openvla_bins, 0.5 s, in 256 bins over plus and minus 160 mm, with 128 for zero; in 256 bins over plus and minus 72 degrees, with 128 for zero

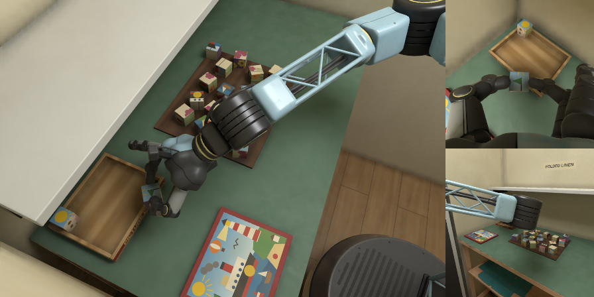R -160 94 693, -69 52 50, -26 -83 50, 32, tips 0 -29 158, 30 114 166, 0 26 160, -30 110 168. Camera 738, 1 -54 -84

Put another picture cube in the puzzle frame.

50 148 114 127 150 162 28 128 128 128 128 128 128 128 128 128 128 128 128
